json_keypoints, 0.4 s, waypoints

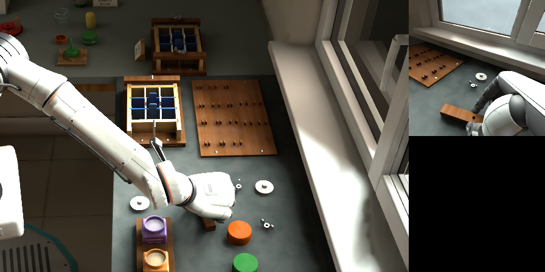R 620 -241 18, 0 45 -89, 100 -1 0, 7, tips 21 45 176, 24 85 178, 8 62 103, -14 57 91, -30 55 82. Base. Camera 273 -1226 1131, 25 72 -65, 96 -28 5
{"arm": {"points": [619.1, -295.1, 124.8, 606.4, -241.0, 17.7, 633.0, -241.3, 17.7], "thumb": [21.3, 45.5, 176.4], "index": [23.7, 85.0, 178.0], "middle": [8.2, 61.8, 102.8], "ring": [-14.2, 56.9, 91.4], "little": [-30.0, 55.3, 82.4]}, "base": [0.0, 0.0, 0.000]}

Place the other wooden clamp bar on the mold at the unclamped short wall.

{"arm": {"points": [618.0, -288.5, 162.3, 608.4, -234.2, 55.2, 628.4, -234.3, 55.2], "thumb": [24.1, 70.7, 168.3], "index": [26.8, 61.0, 169.4], "middle": [9.2, 61.9, 95.8], "ring": [-14.1, 57.8, 85.2], "little": [-28.8, 56.4, 77.6]}, "base": [0.2, 0.0, 0.000]}
